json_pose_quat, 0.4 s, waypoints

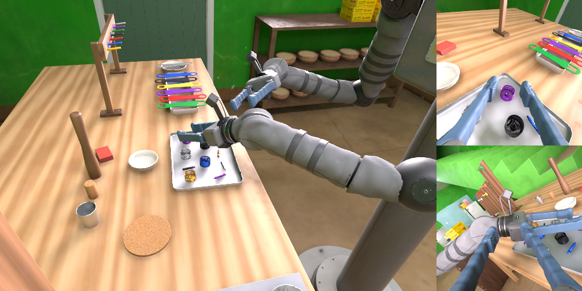R 453 -284 943, 75 66 0, 58 -66 -47, 43. L 603 -327 845, 48 -77 -43, -85 -53 0, 42. Camera 747 346 1308, -27 -76 -60, -95 32 2
{"right": {"position": [0.453, -0.284, 0.943], "rotation": [0.401, -0.704, -0.083, -0.581], "gripper": 0.043}, "left": {"position": [0.603, -0.327, 0.845], "rotation": [0.258, 0.739, -0.410, 0.467], "gripper": 0.042}}

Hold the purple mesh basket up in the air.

{"left": {"position": [0.608, -0.334, 0.827], "rotation": [0.258, 0.740, -0.409, 0.468]}}
